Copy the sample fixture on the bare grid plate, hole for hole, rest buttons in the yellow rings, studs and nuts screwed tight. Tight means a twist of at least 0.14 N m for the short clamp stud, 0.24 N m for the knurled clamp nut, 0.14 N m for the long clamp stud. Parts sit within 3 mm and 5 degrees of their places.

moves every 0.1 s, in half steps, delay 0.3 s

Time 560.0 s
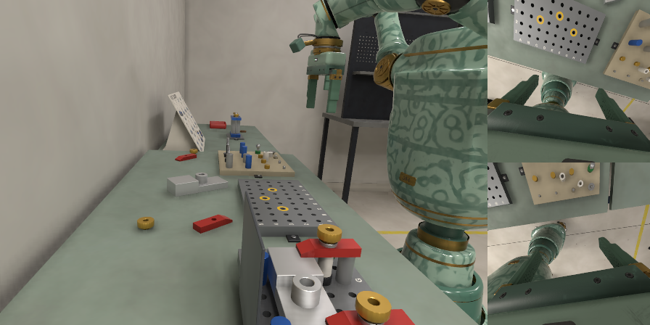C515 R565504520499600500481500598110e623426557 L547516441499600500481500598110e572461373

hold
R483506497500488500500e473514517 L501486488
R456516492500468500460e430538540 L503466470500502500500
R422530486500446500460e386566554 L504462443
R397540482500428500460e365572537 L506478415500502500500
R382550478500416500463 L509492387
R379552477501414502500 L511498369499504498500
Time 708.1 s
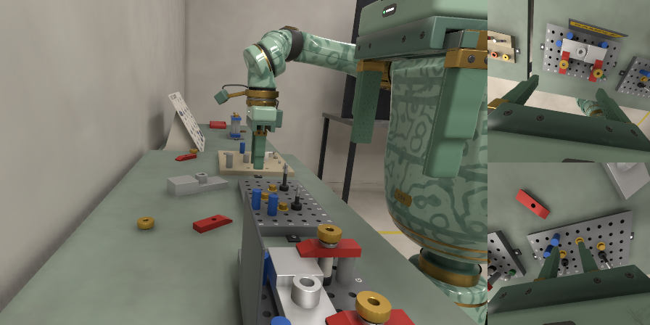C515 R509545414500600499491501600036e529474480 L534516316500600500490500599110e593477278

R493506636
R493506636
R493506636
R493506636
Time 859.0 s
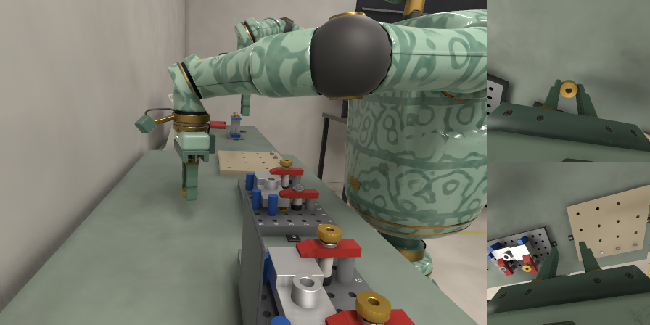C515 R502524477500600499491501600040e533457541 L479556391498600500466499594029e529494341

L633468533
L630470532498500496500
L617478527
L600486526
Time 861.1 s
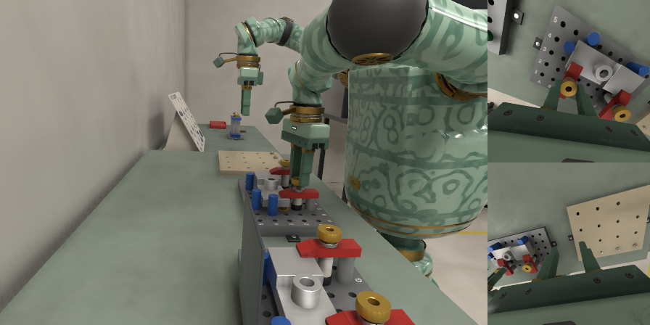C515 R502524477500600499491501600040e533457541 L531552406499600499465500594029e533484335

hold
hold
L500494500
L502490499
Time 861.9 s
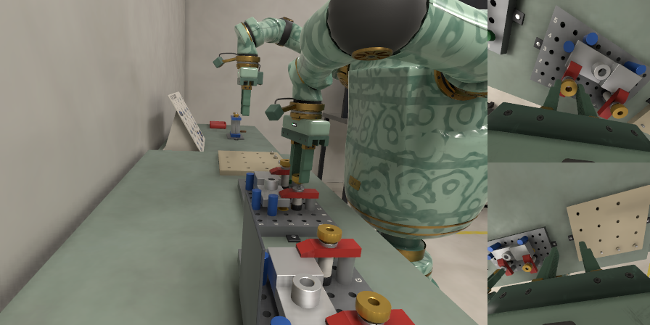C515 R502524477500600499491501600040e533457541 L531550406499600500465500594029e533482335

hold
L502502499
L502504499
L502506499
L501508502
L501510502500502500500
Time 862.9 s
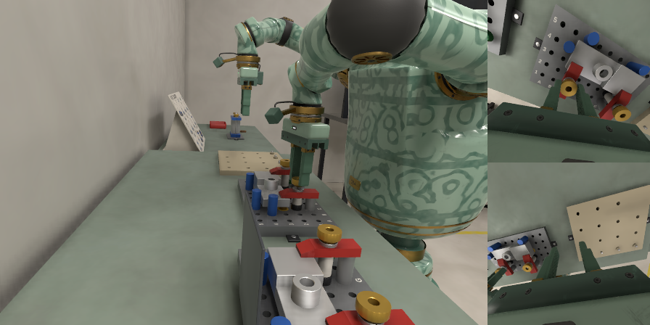C515 R502524477500600499491501600040e533457541 L531552406499600499465500594029e533483335

L501506502502546499500
L501506502502592499500
L501506502502614499500e503540496
L501506502502616499500
L501504502502616499500
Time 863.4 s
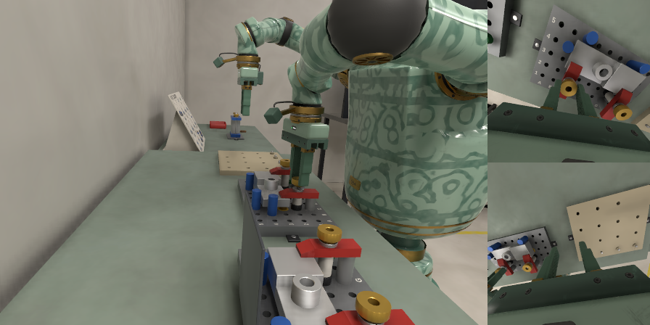C515 R502524477500600499491501600040e533457541 L531552406499600499476500597029e533484335

L501504502500616500500e503540496
L500504500500616500500
L500504500502616499500
L500504500500616500500
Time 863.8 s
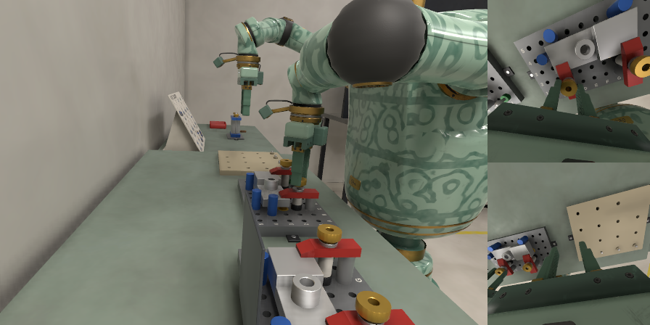C515 R502524477500600499491501600040e533457541 L531552406499600500555501583029e533490334

L500504500500616500500e505538502
L500504500500616500500
L500504500500616500500
L498504501500616500500e506540504
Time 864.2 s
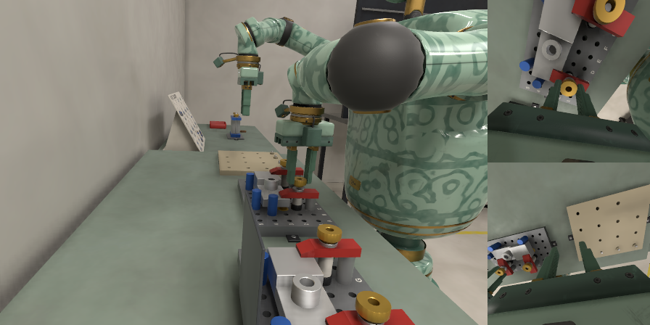C515 R502524477500600499491501600040e533457541 L532552406499600500599501516029e534497334

L498504501500616500500
L498504501500618500500
L498504501500618500500e510542506
L498504501500616500500
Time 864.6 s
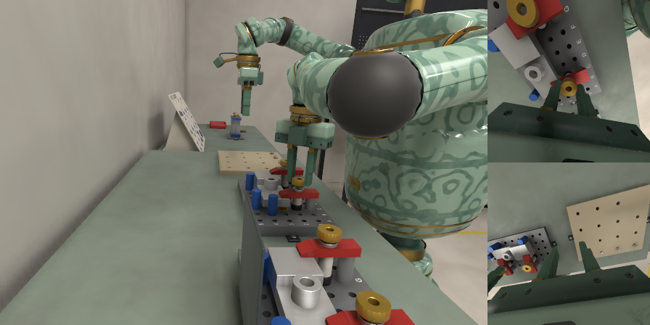C515 R502524477500600499491501600040e533457541 L532552406499600500578500438029e535504334

L498504501501616502500
L498504501501614502500e511542508
L496504502500616500500
L496504502501616502500
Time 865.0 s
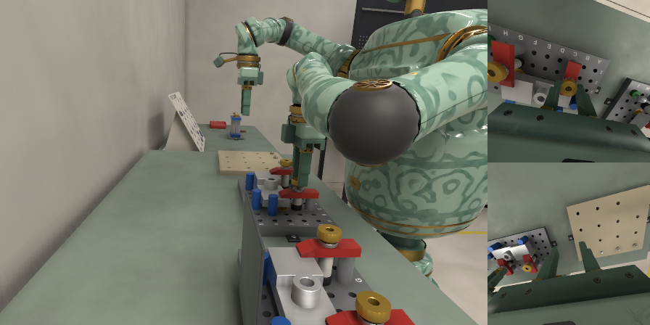C515 R502524477500600499491501600040e533457541 L532553406500600499505499400029e537512335

L496504502501616502500e506518504
L496504502501616502500e504510500
L497504504503616501500e504508500
L499504503501618502500e504508500
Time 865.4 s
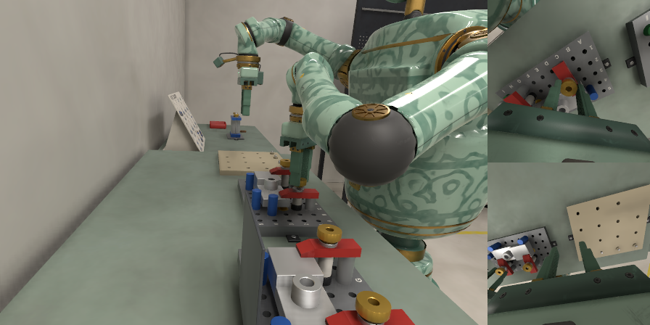C515 R502524477500600499491501600040e533457541 L532553405500600499430499428029e538518337

L499504503501616502500
L499504503500614500500
L499504503502608499511
L499504503502572499500
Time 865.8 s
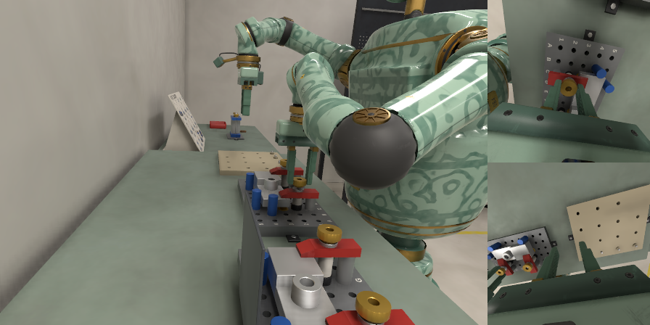C515 R502524477500600499491501600040e533457541 L532553405499600499400499504029e538519337

hold
hold
L500500500501492502500
L500500500501454502500
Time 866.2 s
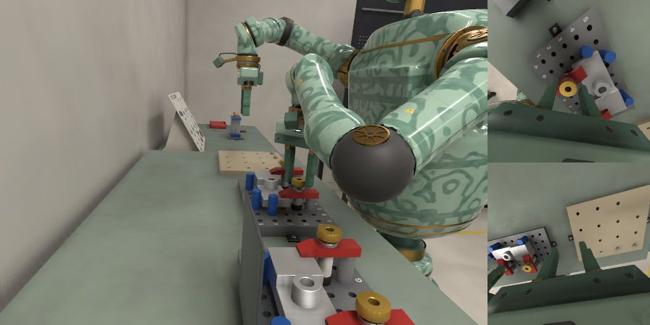C515 R502524477500600499491501600040e533457541 L531553406500600500426500568040e540524339

L502500499500412500500e491476491
L502498499500390500500
L500498500500386500500
L500498500500384500500e490464489
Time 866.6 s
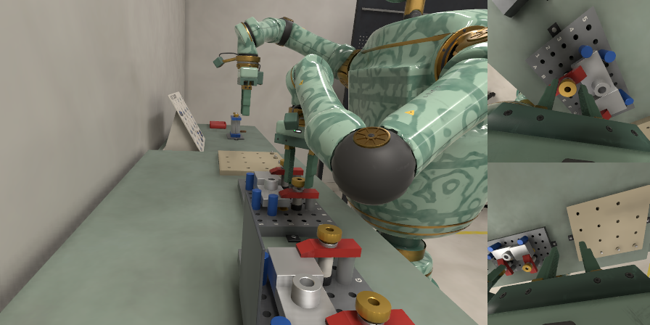C515 R502524477500600499491501600040e533457541 L531554406499600500420499559040e540523338

L502498499500384500500
L502498499500386500500
L500500500502386499500e494468492
L500500500502384499500
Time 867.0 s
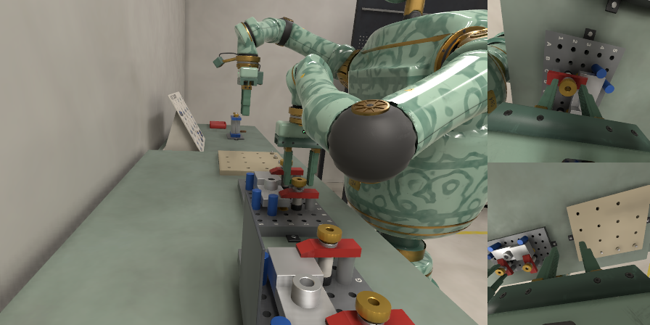C515 R502524477500600499491501600040e533457541 L531553406499600499402499482040e537516336

L502500499500386500500
L502498499500386500500e494466496
L503498501500386500500
L501498502500386500500
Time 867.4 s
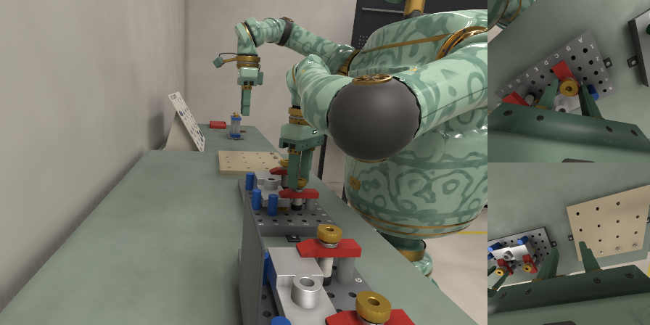C515 R502524477500600499491501600040e533457541 L531554406499600500447500415040e536509334

L500498500500386500500e496470500
L500500500500386500500
L502500499499386498500
L502498499499386498500
